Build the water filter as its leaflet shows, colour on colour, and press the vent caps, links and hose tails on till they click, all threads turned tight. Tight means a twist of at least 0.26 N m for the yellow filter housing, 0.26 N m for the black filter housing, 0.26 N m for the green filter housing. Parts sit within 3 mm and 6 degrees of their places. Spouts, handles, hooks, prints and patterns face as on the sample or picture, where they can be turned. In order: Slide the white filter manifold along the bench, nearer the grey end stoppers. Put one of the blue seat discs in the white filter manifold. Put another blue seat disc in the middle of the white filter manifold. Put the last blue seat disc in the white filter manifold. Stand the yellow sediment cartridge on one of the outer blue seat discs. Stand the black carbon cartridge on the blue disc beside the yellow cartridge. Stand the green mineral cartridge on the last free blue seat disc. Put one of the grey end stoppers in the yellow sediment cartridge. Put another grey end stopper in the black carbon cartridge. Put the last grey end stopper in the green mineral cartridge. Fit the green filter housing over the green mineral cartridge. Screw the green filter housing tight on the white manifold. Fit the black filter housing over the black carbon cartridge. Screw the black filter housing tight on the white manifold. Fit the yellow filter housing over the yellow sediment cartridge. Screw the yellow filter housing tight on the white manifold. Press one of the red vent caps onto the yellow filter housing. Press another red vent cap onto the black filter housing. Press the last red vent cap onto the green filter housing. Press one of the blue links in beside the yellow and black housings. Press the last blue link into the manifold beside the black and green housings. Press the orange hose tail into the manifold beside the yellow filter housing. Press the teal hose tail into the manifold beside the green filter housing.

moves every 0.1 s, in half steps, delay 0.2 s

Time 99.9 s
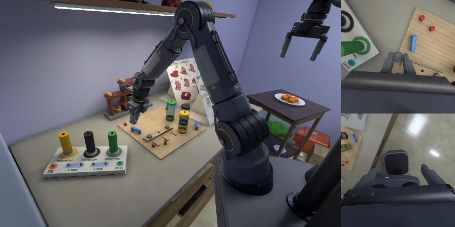C529 R632531438500600500599500487110e661489367 L459618430478597512546500589023e514503389

L386464435
L384464434
L384466434
L384470434
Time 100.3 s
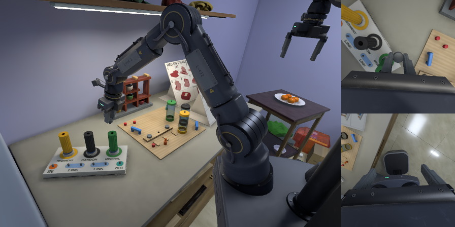C529 R632531438500600500599500487110e661489367 L431609415478597512547500589023e503507381

L389478437
L397488442
L413498451
L430510458
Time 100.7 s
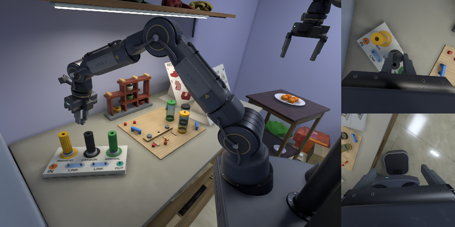C529 R632531438500600500599500487110e661489367 L408605402478597512547500589023e491517377

L455518473
L475522485
L491516494
hold
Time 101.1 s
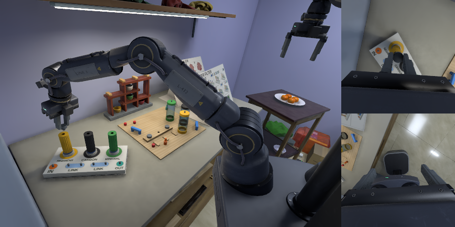C529 R632531438500600500599500487110e661489367 L397608396478597512547500589023e484526375

hold
L503498498
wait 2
L502500496
L503502493
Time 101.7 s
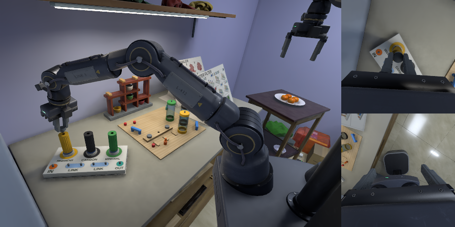C529 R632531438500600500599500487110e661489367 L396610396477597512546500589023e483528375

L503502493
L504504495
L502510496
L501518497
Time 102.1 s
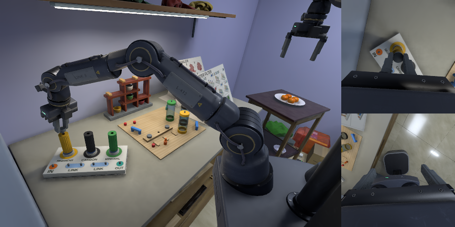C529 R632531438500600500599500487110e661489367 L396610395477597512546500589023e483528375

L501526497
L503528498
L503526498
hold
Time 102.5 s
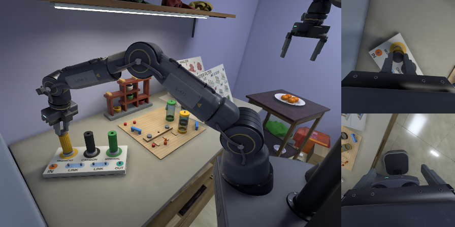C529 R632531438500600500599500487110e661489367 L396614395477597512546500589023e482529375

L502512496
L502506496
L502502496
L502500496
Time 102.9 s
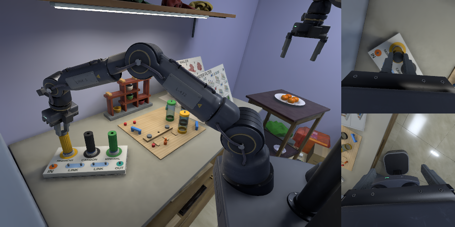C529 R632531438500600500599500487110e661489367 L396614395477597512546500589023e482530375

hold
hold
L504500495500500500525
hold
hold
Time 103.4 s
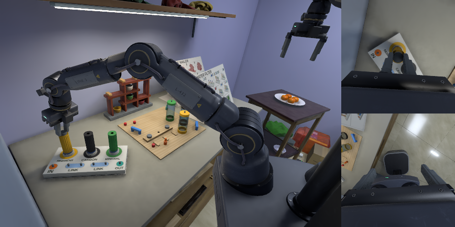C529 R632531438500600500599500487110e661489367 L396614395477597513546500589023e482529375

L502500496
hold
L502496499
L503488501
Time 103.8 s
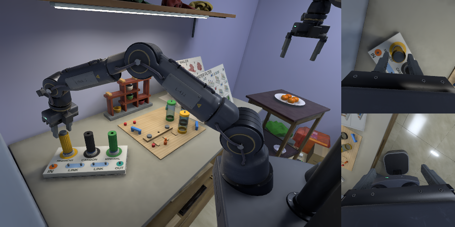C529 R632531438500600500599500487110e661489367 L396615395477597512546500589048e482529375

L504474499
L515464504
L534462511499500498500
L559466525497500495500
